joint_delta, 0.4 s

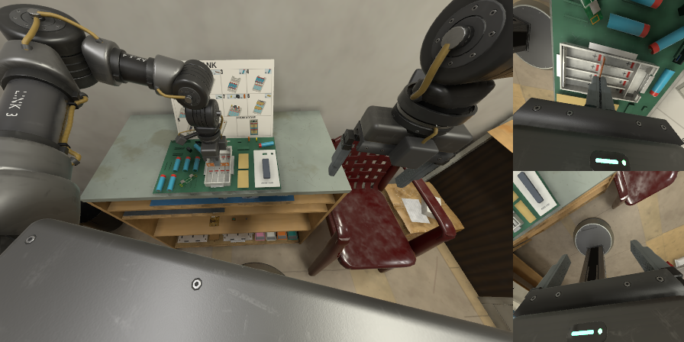R joints 153 21 -118 135 -46 39 -155, 337 -146 1171, 0 0 -100, 0 -100 0, 110. L joints 105 33 -115 116 -70 5 95, 471 237 941, 0 1 -100, 97 25 0, 1. Torso joints 744. Base. Camera 121 16 1430, 57 12 -81, 21 -98 0

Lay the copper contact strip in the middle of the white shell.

L497491497495495499503499 B500500500
